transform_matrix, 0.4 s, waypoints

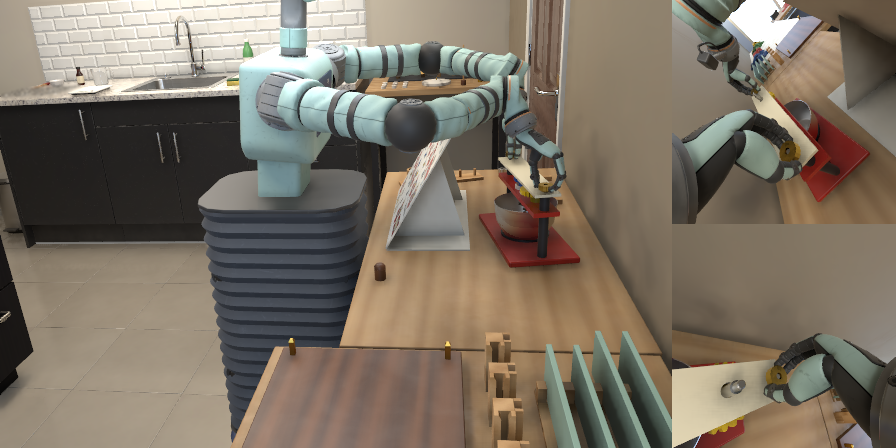R 585 -217 177, 0 -1 -100, 76 -65 0, 25, tips 14 21 105, 21 58 106, 6 58 105. L 542 38 175, 1 1 -100, -12 99 1, 25, tips 12 -22 104, 20 -60 106, 6 -59 105. Base. Camera 391 -1502 605, -18 91 -36, 98 16 -7
right matrix: 0.649 0.761 -0.004 0.585 0.761 -0.649 -0.006 -0.217 -0.007 0.001 -1.000 0.177; gripper: 0.025; thumb: 0.014 0.021 0.105; index: 0.021 0.058 0.106; middle: 0.006 0.058 0.105
left matrix: -0.993 -0.119 0.007 0.542 -0.119 0.993 0.009 0.038 -0.008 0.008 -1.000 0.175; gripper: 0.025; thumb: 0.012 -0.022 0.104; index: 0.020 -0.060 0.106; middle: 0.006 -0.059 0.105
base: 0.000 0.000 0.000

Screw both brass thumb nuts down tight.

right matrix: -0.026 1.000 -0.006 0.585 1.000 0.026 0.002 -0.217 0.002 -0.006 -1.000 0.177; gripper: 0.037; thumb: 0.013 0.015 0.105; index: 0.020 0.065 0.106; middle: 0.006 0.063 0.105
left matrix: -0.596 -0.803 -0.001 0.542 -0.803 0.596 0.008 0.038 -0.006 0.006 -1.000 0.175; gripper: 0.035; thumb: 0.012 -0.017 0.104; index: 0.020 -0.065 0.105; middle: 0.006 -0.064 0.104
